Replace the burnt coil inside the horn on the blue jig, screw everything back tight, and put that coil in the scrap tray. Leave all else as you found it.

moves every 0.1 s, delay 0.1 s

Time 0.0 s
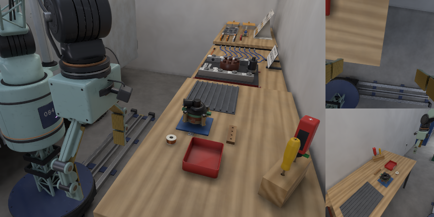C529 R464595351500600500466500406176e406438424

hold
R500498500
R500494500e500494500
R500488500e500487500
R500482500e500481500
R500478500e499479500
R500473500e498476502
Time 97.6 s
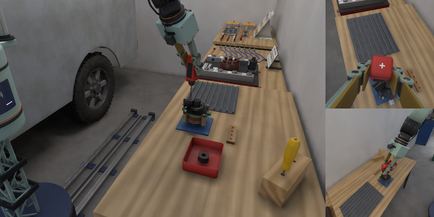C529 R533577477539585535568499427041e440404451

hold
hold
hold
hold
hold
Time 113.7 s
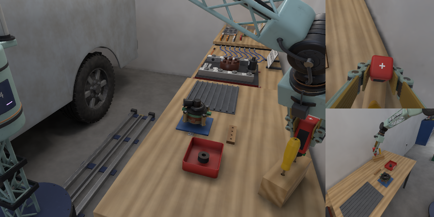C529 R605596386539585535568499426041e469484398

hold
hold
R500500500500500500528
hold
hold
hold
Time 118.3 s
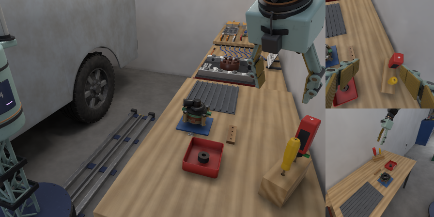C529 R578557385538585536569500427109e449433399

hold
hold
hold
hold
hold
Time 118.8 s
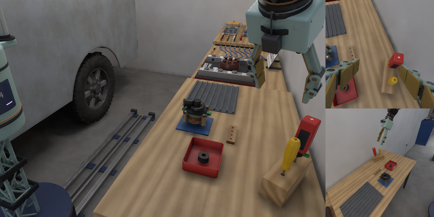C529 R578557385538585536569500427109e449433399

done
